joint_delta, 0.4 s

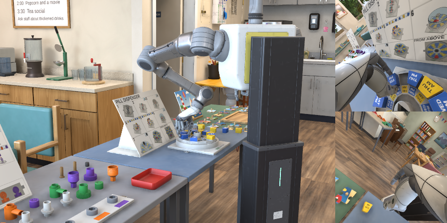R joints 80 51 -96 94 -81 100 14, 486 -239 203, 0 0 -100, -72 -69 0, 35, tips 13 15 134, 16 86 135, 7 47 80, -11 43 71. L joints 73 34 -111 117 -112 94 16, 340 207 72, 0 0 -100, 0 -100 0, 18, tips 14 -25 134, 16 -72 135, 7 -49 68, -11 -46 60. Torso joints 822. Base. Camera -1527 1078 600, 90 -38 -20, -39 -92 0

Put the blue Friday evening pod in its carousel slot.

Rt500500500i500500500m500500500r500500499 L498498499496499499499485t500488498i501510497m500501500r500501501 B500500500
